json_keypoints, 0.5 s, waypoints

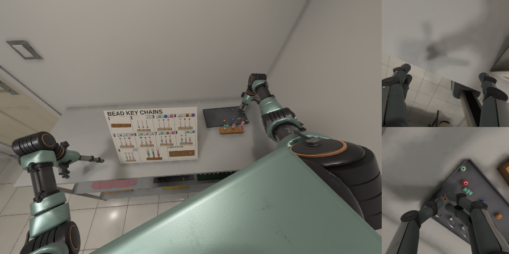R 505 -619 842, 0 0 -100, -45 89 0, 4, tips 0 -12 146, 12 11 147, -12 7 146. L 522 340 876, 0 0 -100, 0 -100 0, 126, tips 0 75 145, 12 -74 147, -12 -74 147. Base. Camera 119 -33 1486, 52 -26 -81, -44 -90 0
{"right": {"points": [504.6, -618.5, 961.6, 510.2, -629.3, 841.6, 499.5, -608.0, 841.6], "thumb": [0.0, -12.1, 145.6], "index": [11.5, 11.1, 147.4], "middle": [-11.5, 6.5, 145.8]}, "left": {"points": [522.3, 339.4, 996.2, 522.0, 266.5, 876.1, 522.0, 412.6, 876.3], "thumb": [0.0, 75.1, 145.4], "index": [11.5, -74.1, 146.5], "middle": [-11.5, -74.1, 146.5]}, "base": [0.0, 0.0, 0.000]}

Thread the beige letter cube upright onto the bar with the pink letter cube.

{"right": {"points": [478.9, -568.1, 1000.4, 484.1, -577.0, 880.5, 473.8, -560.0, 880.4], "thumb": [0.0, -9.6, 144.8], "index": [11.5, 7.3, 146.3], "middle": [-11.5, 6.6, 145.8]}, "left": {"points": [522.3, 339.3, 996.3, 522.0, 266.4, 876.2, 522.0, 412.5, 876.4]}, "base": [-0.1, 0.0, 0.000]}
